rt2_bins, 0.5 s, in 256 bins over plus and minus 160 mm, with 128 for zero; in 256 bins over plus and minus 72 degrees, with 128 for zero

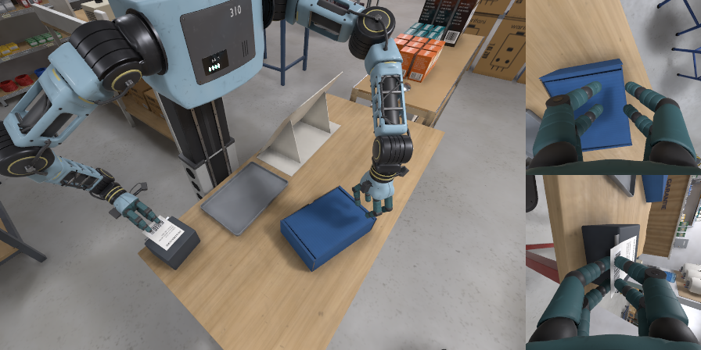R 19 -345 880, 85 15 -50, 49 9 87, 0, tips 19 -6 132, 19 9 132, -19 8 132, -19 -7 132. L 521 113 944, 2 -1 -100, 90 -43 3, 30, tips 19 23 131, 19 -23 131, -19 -23 131, -19 23 131. Base. Camera 598 -384 1566, -48 47 -74, 74 67 -6

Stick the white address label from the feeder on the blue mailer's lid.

0 128 128 128 128 128 128 255 128 129 127 128 126 127 128 125 127 128 130 127 128 128 128 128 128 128 186 128 128 128 128 128 128 128 128 128 128 128 128 128 128 128
